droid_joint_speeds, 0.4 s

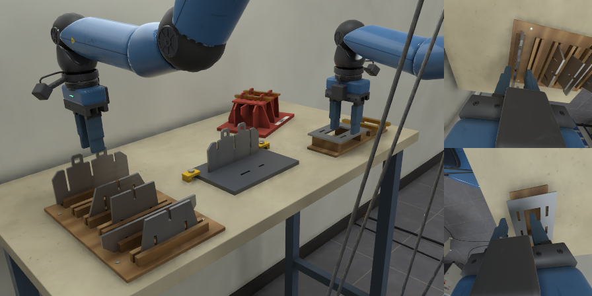R joints 16 -11 107 0 -96 -106, 359 -293 68, 0 0 -100, 100 0 0, 48. L joints 6 29 66 0 -95 -95, 601 270 124, -1 -1 -100, -100 -1 1, 31. Torso joints 845. Base. Camera -211 631 438, 70 -62 -37, -68 -74 -4

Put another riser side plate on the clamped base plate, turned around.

[0.00, 0.00, 0.00, 0.00, 0.00, 0.00, 0.49, 0.04, 0.13, -0.69, 0.00, 0.57, -0.04, 0.67, 0.000, 0.000, 0.000, 0.000]
